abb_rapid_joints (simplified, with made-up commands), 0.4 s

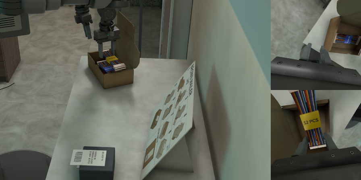R joints 85 3 -108 87 -72 -4 79, 491 -33 127, 0 0 -100, -100 -9 0, 49. L joints 85 32 -109 113 -62 -19 -14, 472 177 131, 14 -14 -98, -3 -99 14, 29. Torso joints 824. Base. Camera -102 -1604 1010, 36 76 -54, 91 -41 3
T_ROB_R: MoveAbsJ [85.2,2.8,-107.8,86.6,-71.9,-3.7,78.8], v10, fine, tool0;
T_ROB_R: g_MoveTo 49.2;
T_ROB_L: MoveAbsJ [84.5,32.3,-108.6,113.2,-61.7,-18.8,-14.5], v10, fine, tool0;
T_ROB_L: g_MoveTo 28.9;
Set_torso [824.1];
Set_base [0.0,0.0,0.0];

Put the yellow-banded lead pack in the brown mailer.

T_ROB_R: MoveAbsJ [84.7,-8.3,-109.1,71.1,-70.7,1.0,81.1], v200, fine, tool0;
T_ROB_R: g_MoveTo 43.4;
T_ROB_L: MoveAbsJ [84.5,32.1,-108.6,113.2,-61.7,-18.8,-14.4], v10, fine, tool0;
